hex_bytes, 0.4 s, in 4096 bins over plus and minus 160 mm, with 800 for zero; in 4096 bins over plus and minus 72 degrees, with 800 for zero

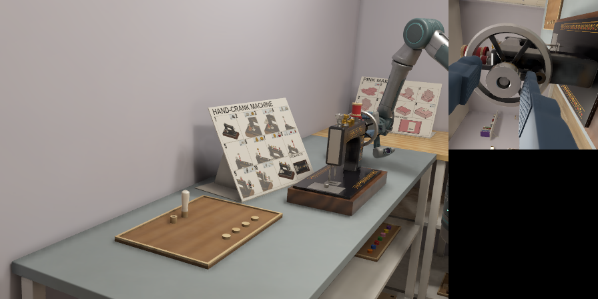R 501 353 1858, -49 -1 -87, 16 98 -10, 49. Base. Camera 521, 1 23 97, 100 -5 0

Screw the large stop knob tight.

8DE79E8078037FB263735800800800
